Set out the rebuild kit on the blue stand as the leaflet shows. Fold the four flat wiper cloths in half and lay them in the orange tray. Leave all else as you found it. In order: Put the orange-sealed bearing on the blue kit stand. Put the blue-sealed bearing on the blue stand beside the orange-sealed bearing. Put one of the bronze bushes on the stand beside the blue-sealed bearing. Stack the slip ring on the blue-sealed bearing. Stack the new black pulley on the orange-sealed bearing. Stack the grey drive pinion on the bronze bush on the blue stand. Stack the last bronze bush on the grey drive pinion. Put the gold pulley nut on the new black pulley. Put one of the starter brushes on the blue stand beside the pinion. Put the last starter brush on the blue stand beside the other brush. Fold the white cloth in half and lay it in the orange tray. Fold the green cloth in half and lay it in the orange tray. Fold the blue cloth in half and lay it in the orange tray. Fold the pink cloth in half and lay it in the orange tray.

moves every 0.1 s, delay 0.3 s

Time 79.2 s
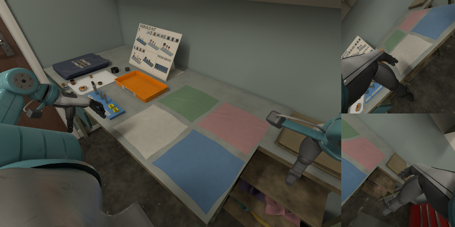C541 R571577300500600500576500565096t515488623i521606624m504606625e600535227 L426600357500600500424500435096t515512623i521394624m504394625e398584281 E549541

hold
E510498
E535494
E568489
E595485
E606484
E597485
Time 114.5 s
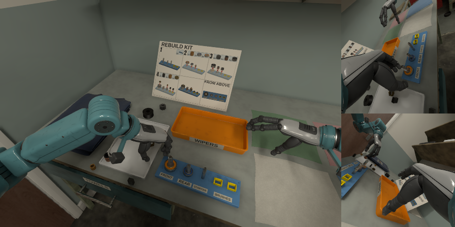C541 R574601335452582531431443545096t515488623i521606624m504606625e614534255 L486608326500600500408500461043t515482624i521424626m504424625e402583297 E520541

L451502504499516500500
L452502504500516500500
L452503504500516501500
L454504504500516501500
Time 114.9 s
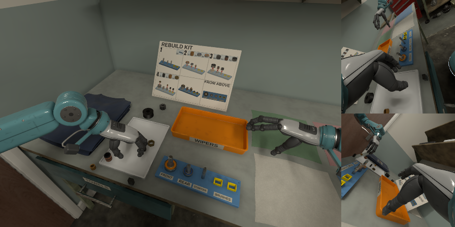C541 R574601335452582531431443545096t515488623i521606624m504606625e614534255 L466609328500600500401500483043t515482624i521424626m504424625e384567288 E520541

L458507503500516500500
L463512502500516500500
L469518500500515500500
L474522499499513500500
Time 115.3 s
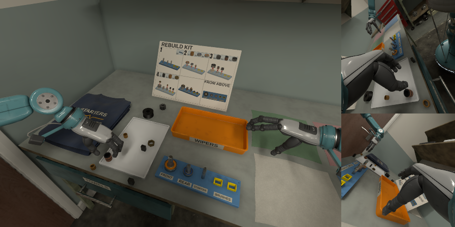C541 R574601335452582531431443545096t515488623i521606624m504606625e614534255 L446610330500600500400500506043t515482624i521424626m504424625e376550283 E520541

L480520498499511501500
L485516499500509501500
L490511499500506501500
L494506500500503501500
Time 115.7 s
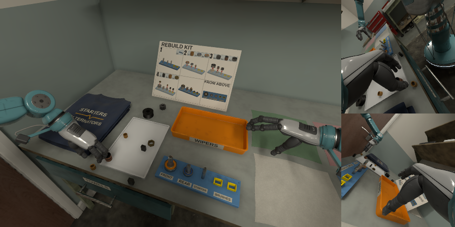C541 R574601335452582531431443545096t515488623i521606624m504606625e614534255 L433618330501600500403501526043t515482624i521424626m504424625e375549282 E520541

L497503500
L499501500500501500500
hold
hold
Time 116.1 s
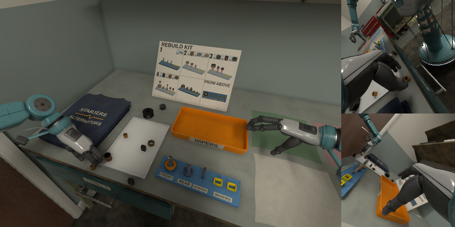C541 R574601335452582531431443545096t515488623i521606624m504606625e614534255 L429622330500600500406500533043t515482624i521424626m504424625e376554282 E520541

L500501500t500496500i500503500m500503500
L501502500t500494500i500506500m500505500
L500504500m500505500
L500506500t500495500i500505500m500505500
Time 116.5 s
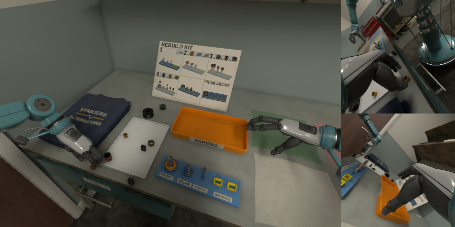C541 R574601335452582531431443545096t515488623i521606624m504606625e614534255 L429622330500600500406500534042t515482624i521424626m504424625e376555282 E520541

L500508501t500498500m500501500
L500510501t500494499i500505499m500502499
L500511501501500501500t500499500i500502500m500501500
L501511500t500495499i500504499m500503499
